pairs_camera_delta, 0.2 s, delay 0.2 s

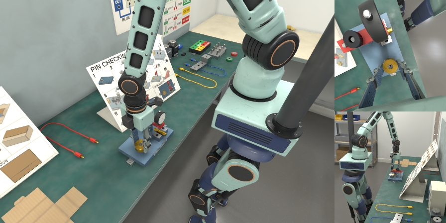R -99 118 709, -2 73 68, 76 45 -47, 46. Base. Camera 636, 1 -73 -68

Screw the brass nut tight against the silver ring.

position x=-1 y=-1 z=+0 rotation rx=+0.0 ry=+2.6 rz=+2.5 grip=+15 | base forward=+0 left=+0 turn_left=+0.0
